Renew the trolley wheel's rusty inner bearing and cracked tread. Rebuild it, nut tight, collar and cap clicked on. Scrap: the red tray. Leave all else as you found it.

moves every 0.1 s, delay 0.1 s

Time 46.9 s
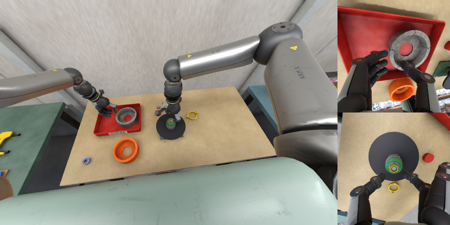C556 R507635335500600500438500579037t500472645i523600632m500527647r477601631e574533329 L408654358521598502597479512027t500523645i523479647m500479647r477479646e381546291 E493556

hold
hold
hold
hold
L501499499
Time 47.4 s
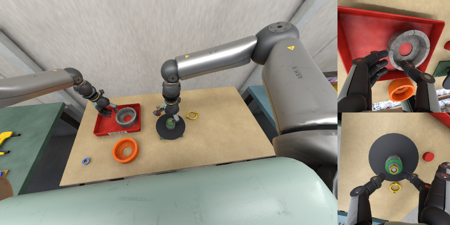C556 R506635335500600500440500580037t500472645i523600632m500527647r477601631e573533329 L408654358521598502597479512027t500523645i523479647m500479647r477479646e381546291 E493556

R502500500
R503500500
hold
hold
hold
R502503499
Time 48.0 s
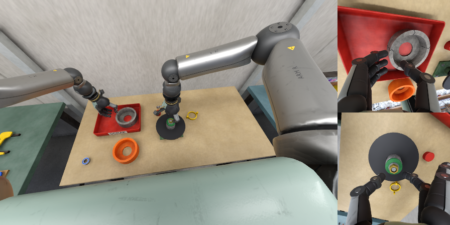C556 R506635335500600500440500580037t500472645i523600632m500527647r477601631e573534329 L408654358521598502597479512027t500523645i523479647m500479647r477479646e381546291 E493556

R502508500
R502514500
R502518500
R501515500
R501510499
